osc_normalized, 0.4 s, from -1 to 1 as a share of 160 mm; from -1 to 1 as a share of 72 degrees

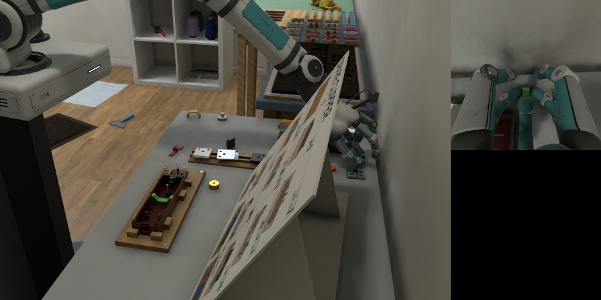R 836 236 819, 63 5 -78, -58 -64 -51, 36, tips 0 -36 147, 35 -11 147, 12 17 147, 12 -17 93, -19 -6 147. Base. Camera 842 -751 1364, -30 81 -50, 94 34 0

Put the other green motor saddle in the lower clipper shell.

[0.005, -0.001, 0.007, 0.000, 0.000, 0.000, 0.57, 0.000, 0.000, 0.000, 0.000, 0.000, 0.000, -0.006, -0.013, 0.000, 0.000, 0.000, 0.000, 0.013, 0.006, 0.000, 0.000, 0.000, 0.000]
